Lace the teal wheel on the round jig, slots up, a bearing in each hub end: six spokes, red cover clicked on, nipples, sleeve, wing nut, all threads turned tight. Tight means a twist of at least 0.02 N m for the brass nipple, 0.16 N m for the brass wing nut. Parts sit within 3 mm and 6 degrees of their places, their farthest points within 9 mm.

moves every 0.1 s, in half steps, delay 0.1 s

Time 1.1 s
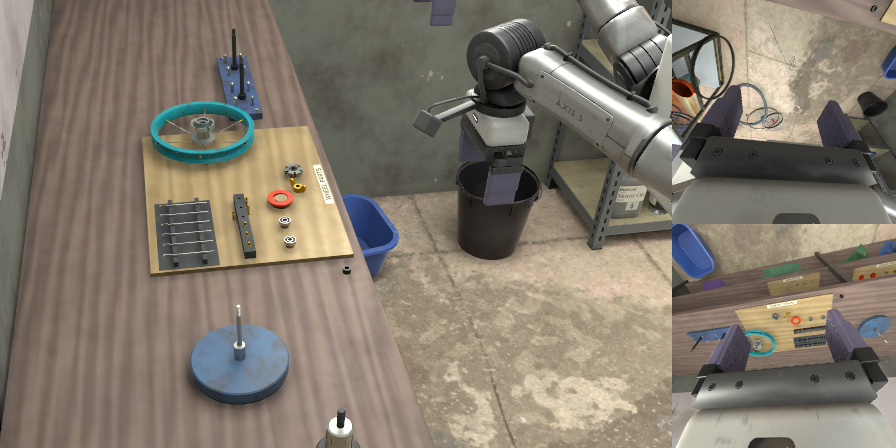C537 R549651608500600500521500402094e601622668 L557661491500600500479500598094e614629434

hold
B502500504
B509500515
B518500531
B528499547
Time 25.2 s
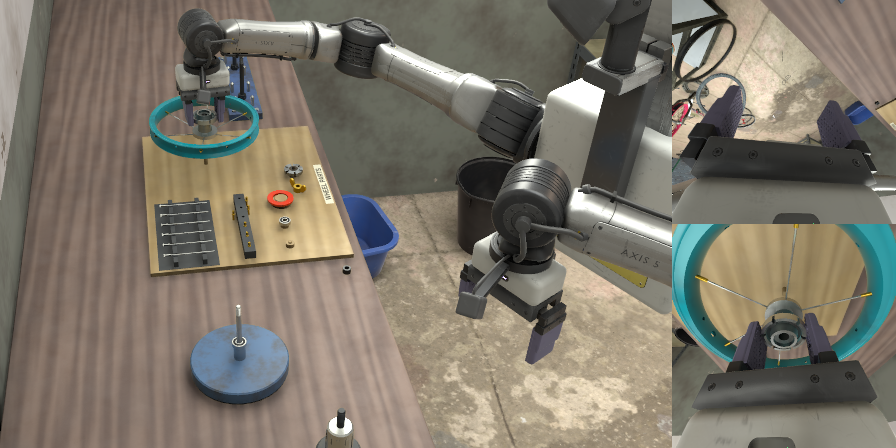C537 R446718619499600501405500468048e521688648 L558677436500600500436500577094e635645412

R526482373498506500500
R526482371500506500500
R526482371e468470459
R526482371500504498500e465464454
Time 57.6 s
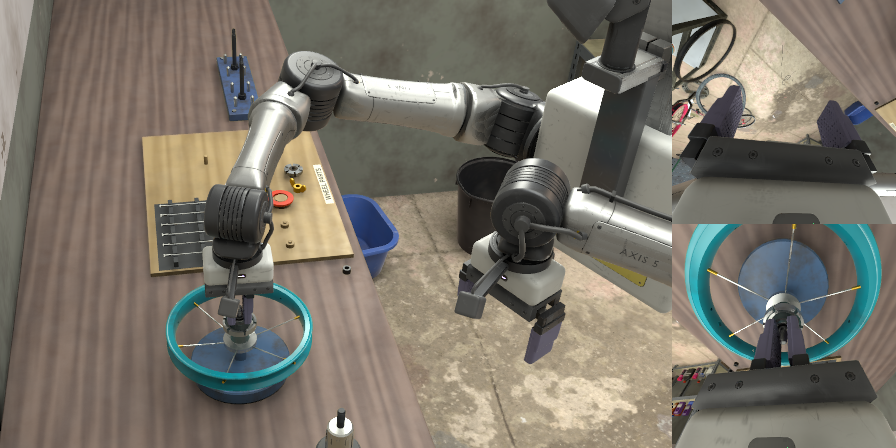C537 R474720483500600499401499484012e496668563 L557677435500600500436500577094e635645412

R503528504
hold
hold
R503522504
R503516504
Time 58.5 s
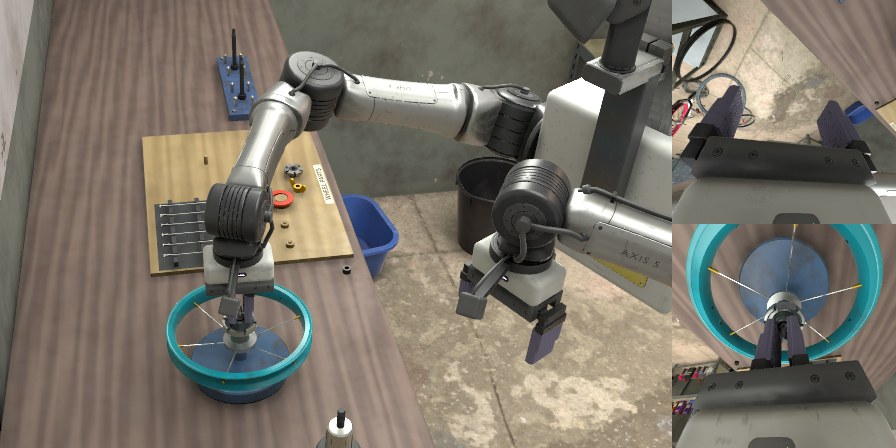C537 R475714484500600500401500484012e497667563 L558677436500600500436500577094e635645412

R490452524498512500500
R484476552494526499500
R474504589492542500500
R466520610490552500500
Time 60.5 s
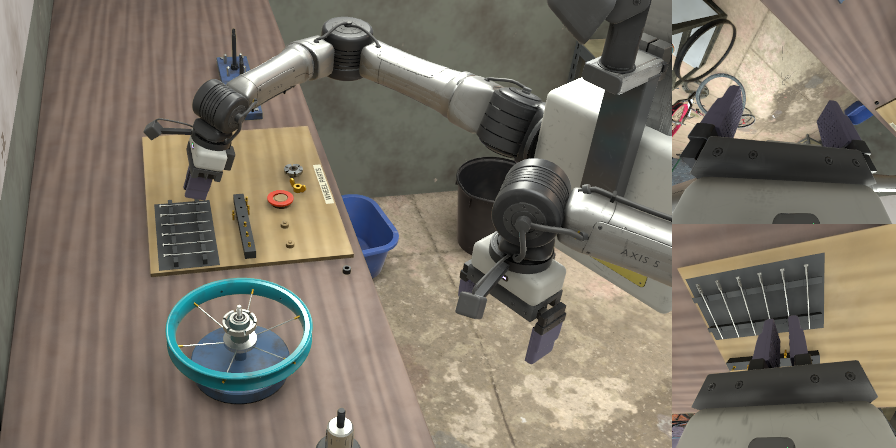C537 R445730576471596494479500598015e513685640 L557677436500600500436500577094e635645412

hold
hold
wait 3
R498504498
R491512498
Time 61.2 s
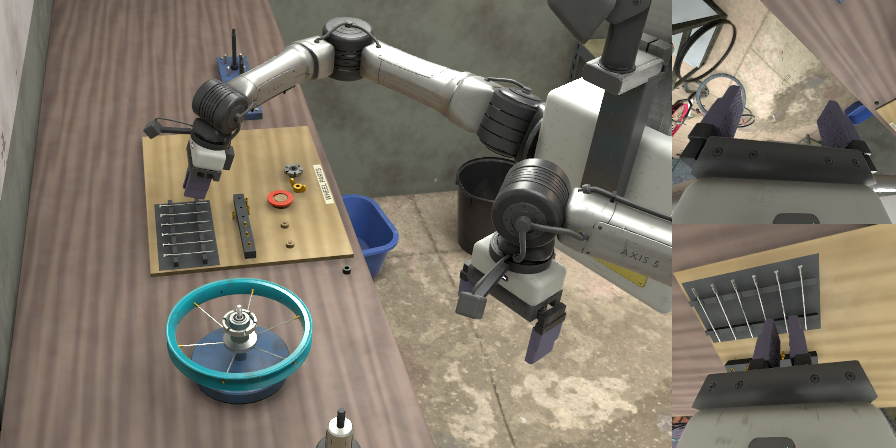C537 R445730577471595494479500598015e514685640 L557677436500600500436500577094e635645412

R483528495
R474540493e488492482
R476544494
R483538497
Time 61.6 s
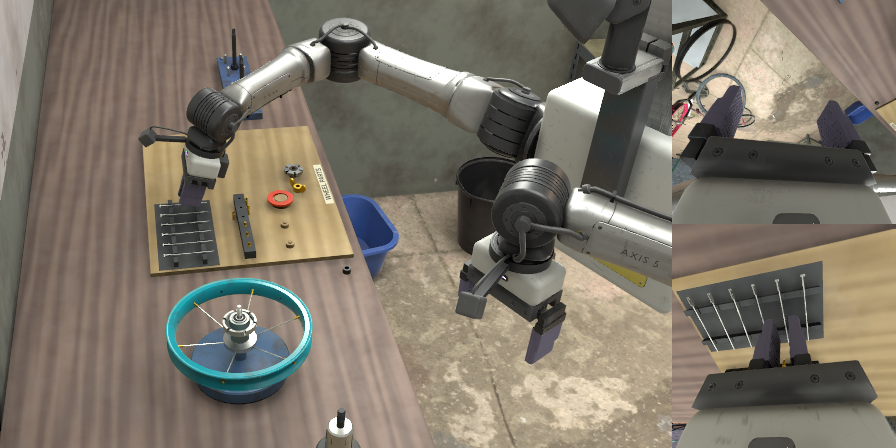C537 R441736576471596494479500598015e511684636 L557677436500600500436500577094e635645412

R494528499
R498514498
R500504500
hold
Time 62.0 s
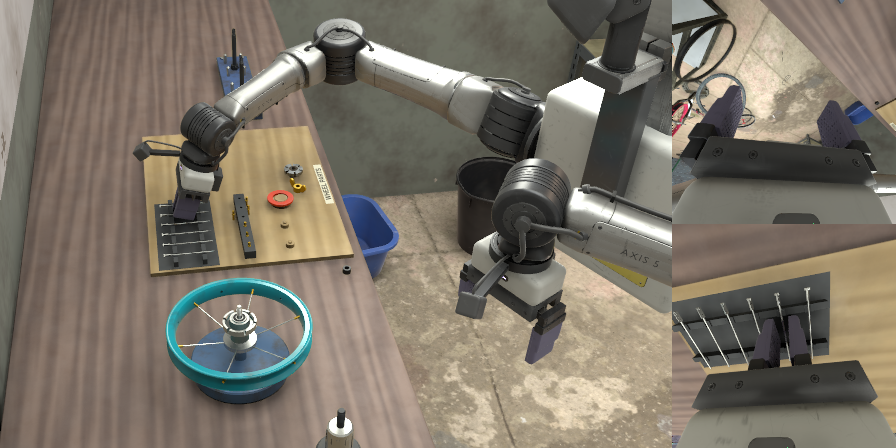C537 R440741575471596494479500598015e510684635 L557677436500600500436500577094e635645412

R500498500500500502485
hold
hold
hold
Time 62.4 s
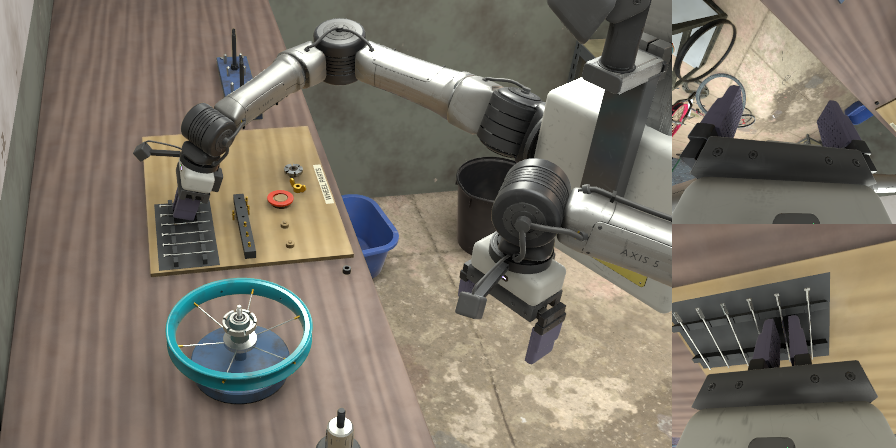C537 R440741575470595494479500598015e510684635 L557677436500600500436500577094e635645412

hold
hold
hold
hold
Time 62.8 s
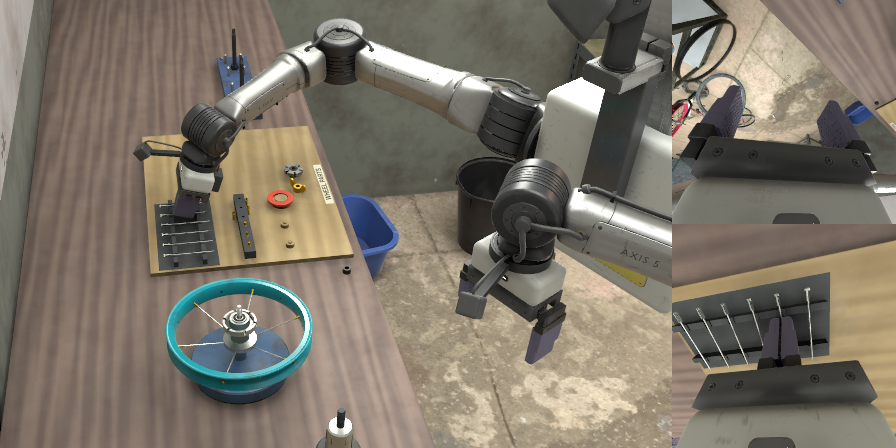C537 R440741575470595494479500598000e510684635 L557677436500600500436500577094e635645412

R500496500
R502488498
R506478489500498500500
R513470475498494502500
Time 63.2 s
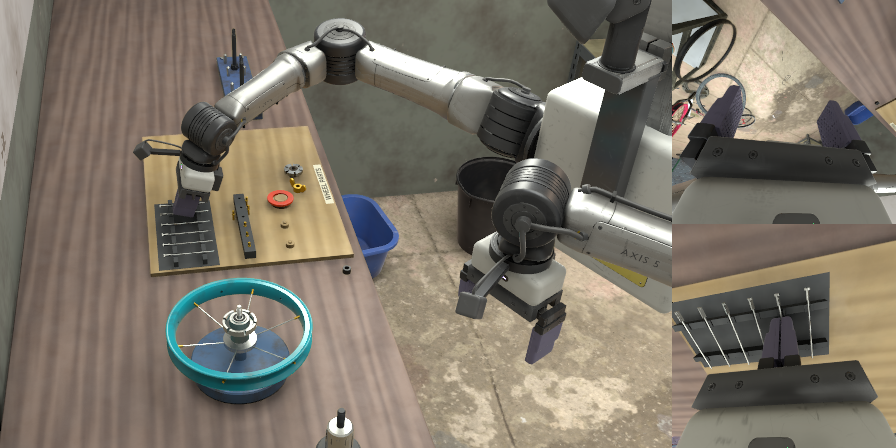C537 R440738574470595494479500598000e510684635 L557677436500600500436500577094e635645412

R529466441497486507500
R544464412496480511500
R553464394496476513500
R556466389496474513500e482474469
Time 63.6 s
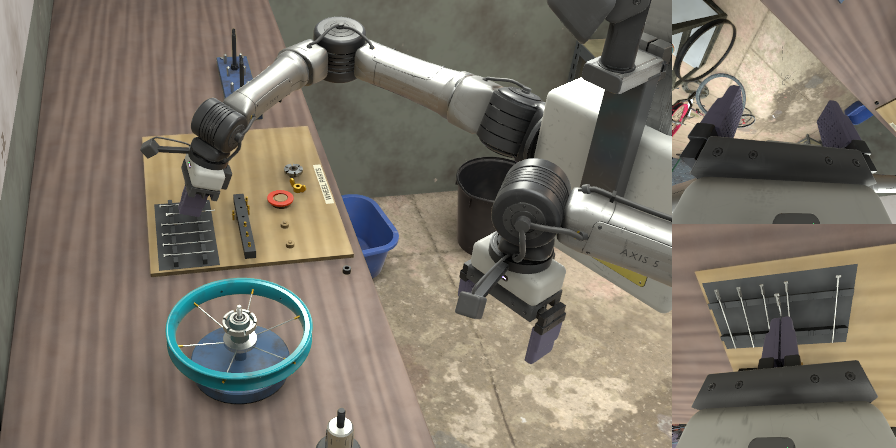C537 R448731559465593488466500594000e509682633 L557677436500600500436500577094e635645412

R556466389494474513500
R556464387492474514500
R556466389492474512500
R557466387492472512500
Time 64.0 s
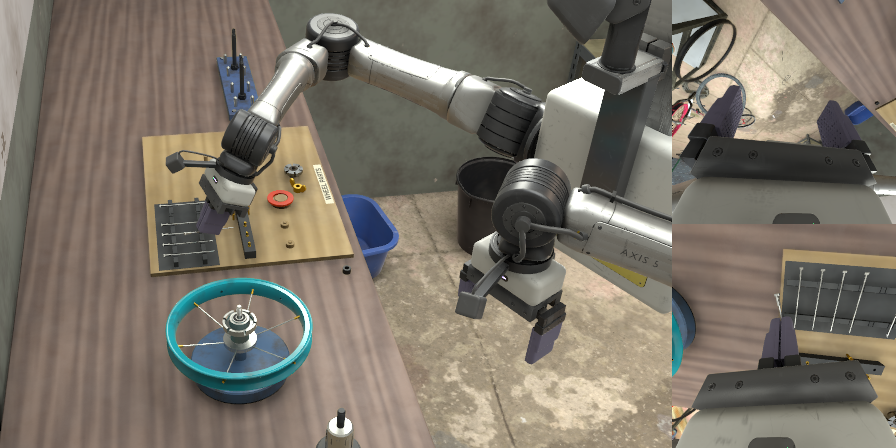C537 R460724536460588477450500586000e504677624 L557677436500600500436500577094e635645412

R557468387492472512500e476470439
R557470387490472512500e477470435
R554472392488472512500e479476435
R553478398490472510500e482482436
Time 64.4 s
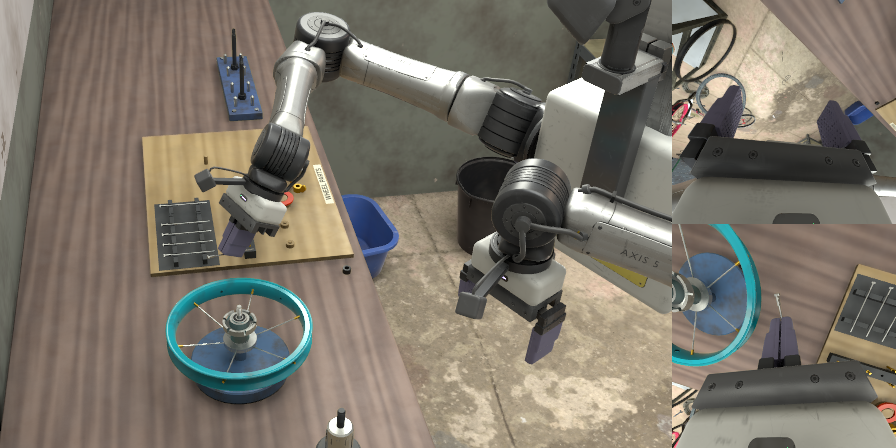C537 R470718515458584465435500576000e499671611 L557677436500600500436500577094e635645412

R548484409490474510500e485488442
R538488425491478508500e488492451
R528490446493484505500e493492463
R519492462494490503500
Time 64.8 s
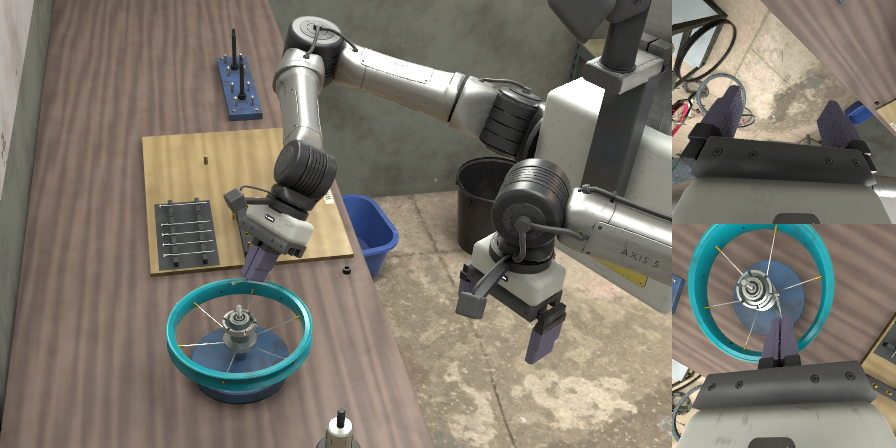C537 R479715497460578452423500564000e496669600 L557677436500600500436500577094e635644412

R512496477496494503500
R506498491
hold
R500500500
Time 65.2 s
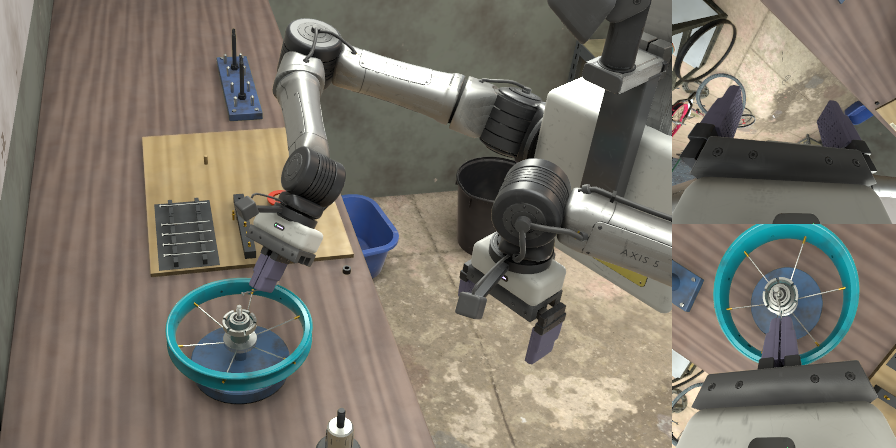C537 R482714493461577449421500561000e496669598 L557677436500600500436500577094e635645412

hold
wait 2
R500506500
R500512500
R502522500
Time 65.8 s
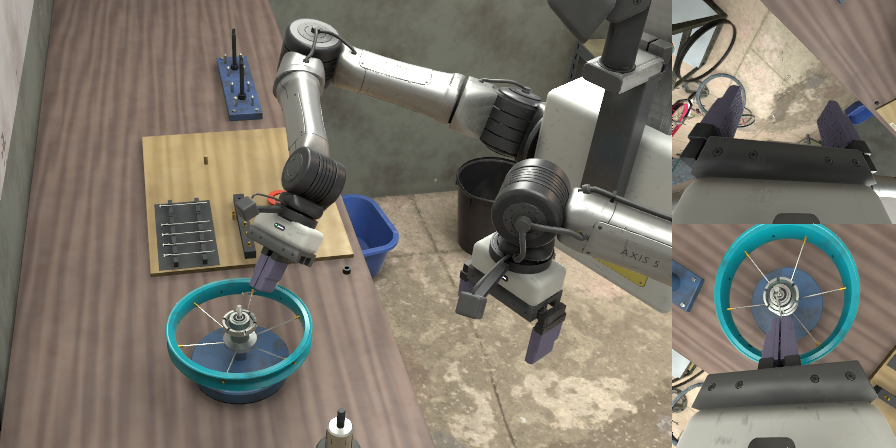C537 R482715493461577449421500561000e496669598 L557677436500600500436500577094e635645412

R502528500500498498500
R502532502502498498500
R503528504
R505520505502500500500
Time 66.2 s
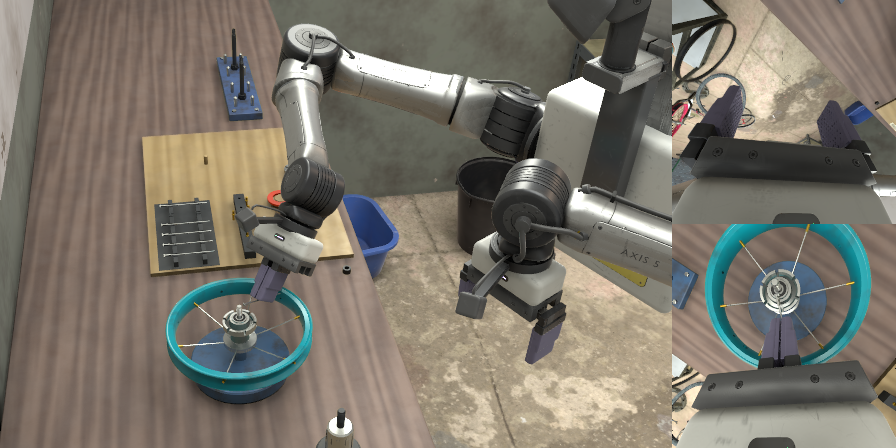C537 R482721493462577450420500560000e495672597 L557677436500600500436500577094e635645412

R505512507504500497500
R505506507505500495500
R503506506507500495500
R500506502511500492500
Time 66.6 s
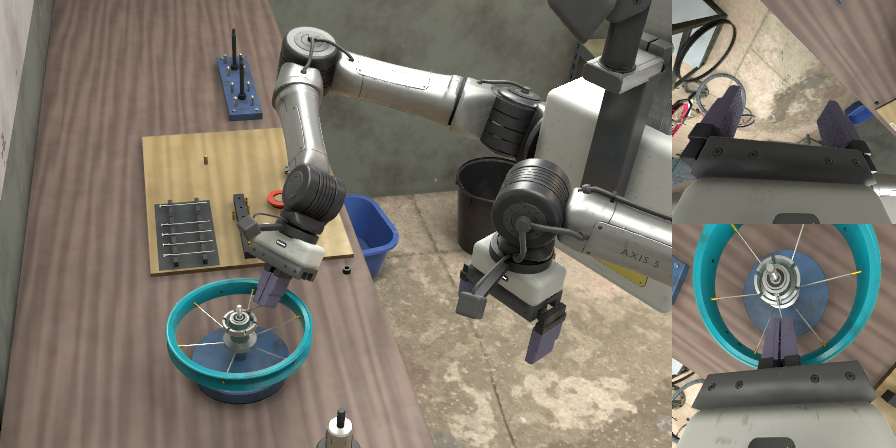C537 R483723495463580452420500560000e495672597 L557677436500600500436500577094e635645412

R500506500513500491500
R500504498509500492500
hold
R500502500502500498500
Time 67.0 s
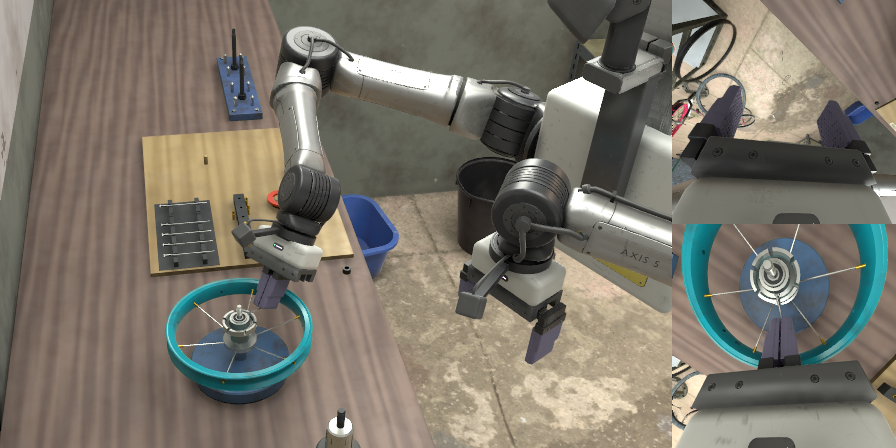C537 R483724495468584457420500560000e495671595 L557677436500600500436500577094e635645412

hold
hold
R500504500500500500512
Re502492498
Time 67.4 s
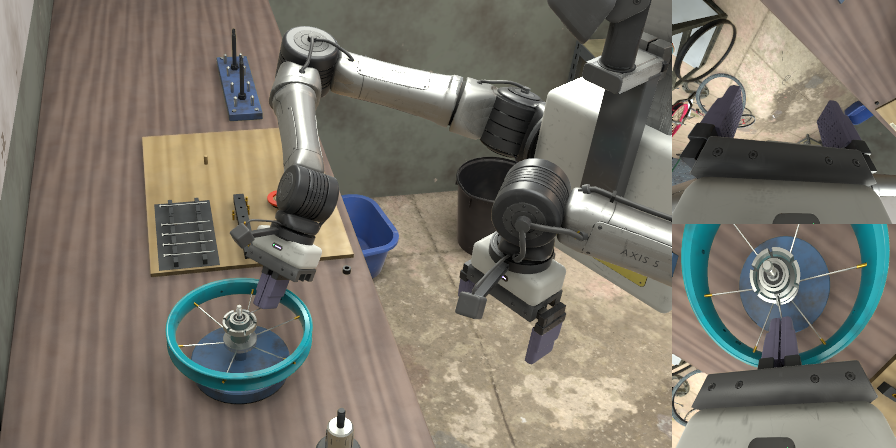C537 R483724495468585457420500560000e495671595 L557677436500600500436500577094e635645412

hold
hold
hold
hold
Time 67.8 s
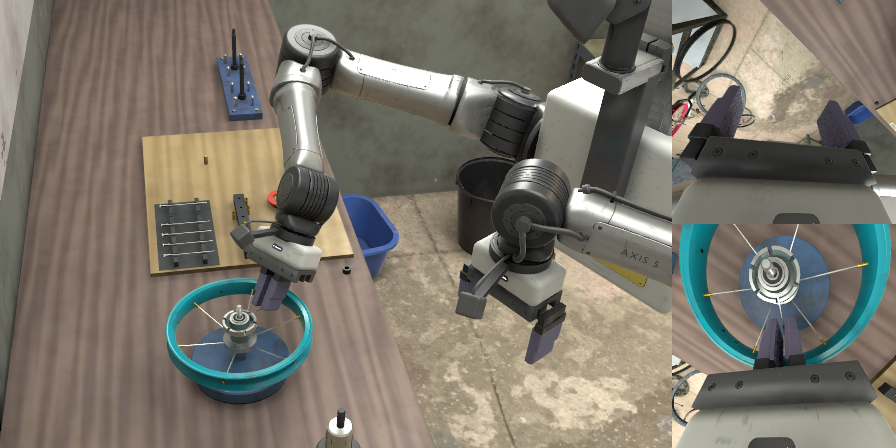C537 R483725495468585457420501560012e495670595 L557677436500600500436500577094e635645412

hold
R500498500
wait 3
R500496500
R498488500
R495476507502504500500
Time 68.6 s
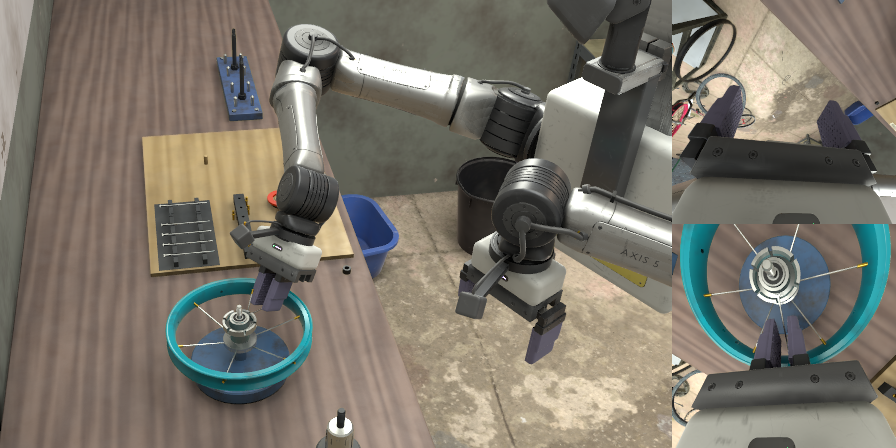C537 R483724495468585457420500560012e495670595 L557677436500600500436500577094e635645412

R487468519504508499500
R470470547505520495500
R452476577509532492500
R439490597510540490500
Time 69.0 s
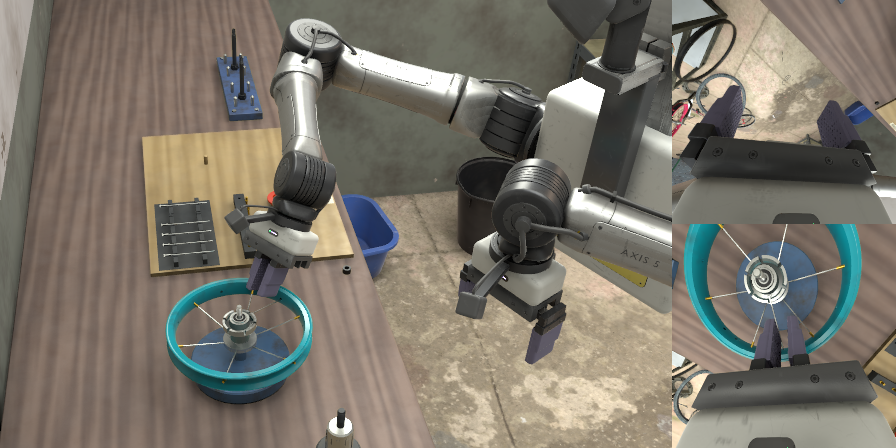C537 R479718501466587463427500568012e497668601 L557677435500600500436500577094e635645412

R437504604510542488500e515504558
R437520604510542488500
R438530602508540488500
R439538597506538489500
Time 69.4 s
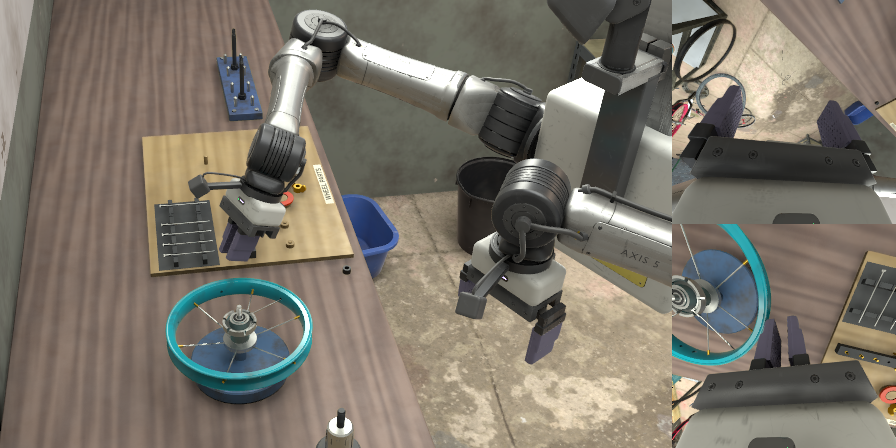C537 R466719522465591479450500586012e500671613 L557677436500600500436500577094e635645412

R445540592506534489500
R452534579504528491500
R460528565502524491500e509510523
R471520548503518493500
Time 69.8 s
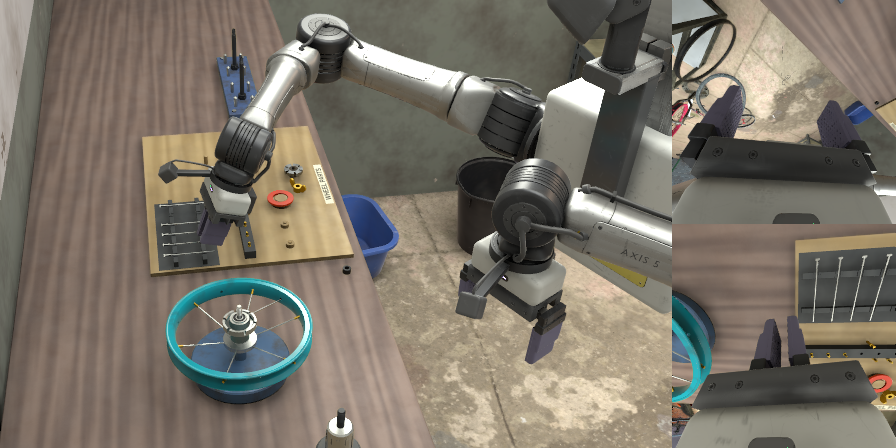C537 R455727540469594490471501596012e502676620 L557677436500600500436500577094e635645412

R480514532501514496500
R489508518502508498500
R494504509
hold
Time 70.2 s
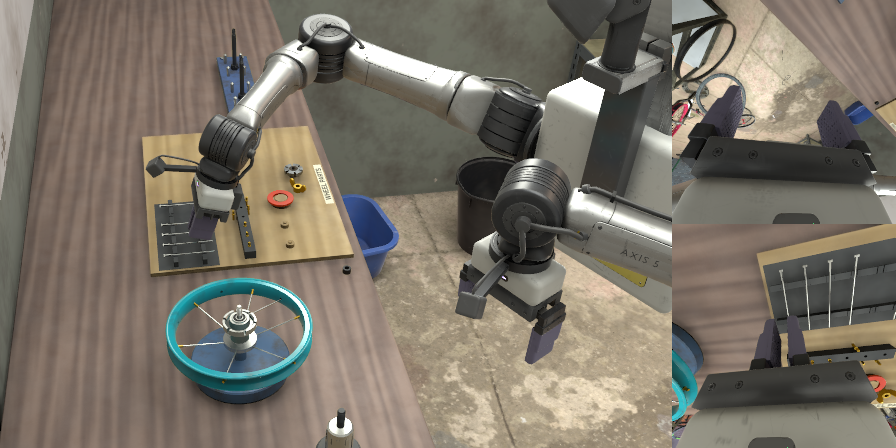C537 R451730547471596494479500598012e503676621 L557677436500600500436500577094e635645412

hold
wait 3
R498504500
R494510499
R483528497
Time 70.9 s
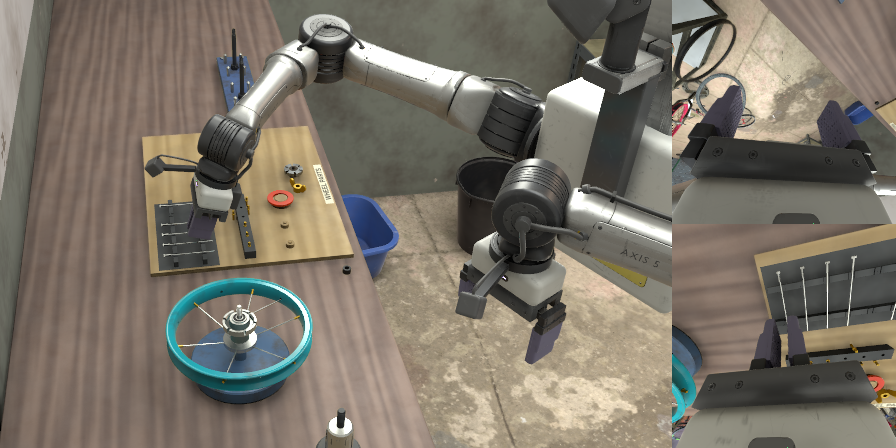C537 R451730547471596494479500598012e502677621 L557677436500600500436500577094e635645412

R475542495
R477546496
R485538497
R494526499
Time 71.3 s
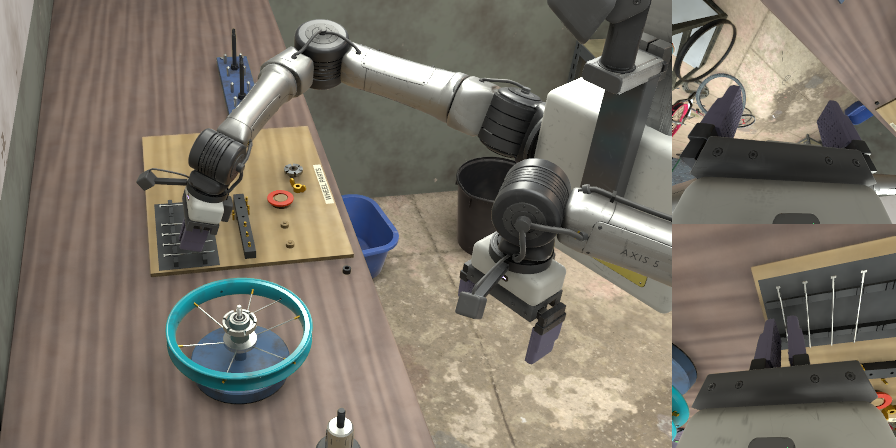C537 R446738546471596494479500598012e501679618 L557677436500600500436500577094e635645412

R498514500
hold
hold
R500500500500500502488
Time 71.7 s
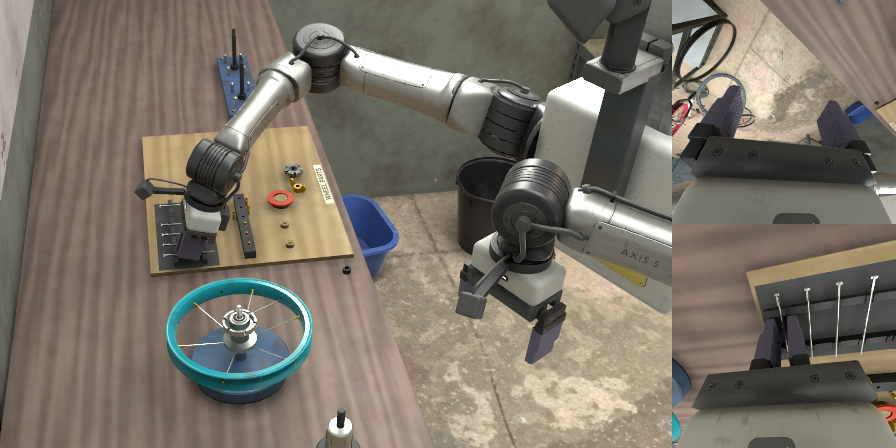C537 R446741546471596494479500598012e500679617 L557677436500600500436500577094e635645412

hold
hold
hold
hold
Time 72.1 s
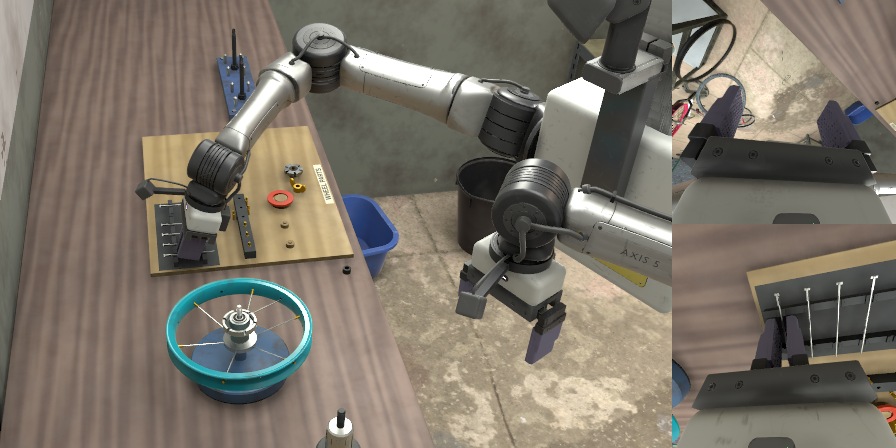C537 R446741546470595494479500598002e500679617 L557677436500600500436500577094e635645412

hold
hold
hold
R500494500
R500488498
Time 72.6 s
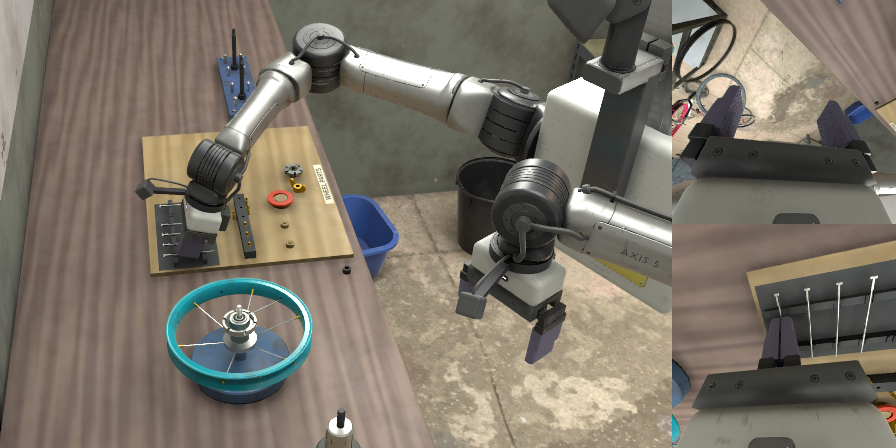C537 R446741546470595494479500598000e500679617 L557677436500600500436500577094e635645412

R505476493500502500500
R513464481498504502500
R528450456497506507500e497474484
R544442430498510511500
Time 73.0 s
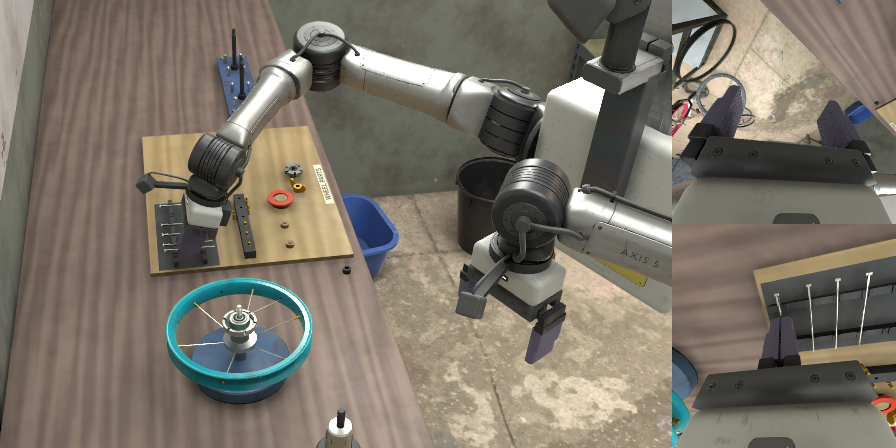C537 R448735543469595494481500598000e500677616 L557677436500600500436500577094e635645412

R553436414499512515500
R554436412499512515500
R554436412499512515500
R556434412499512515500e491450422
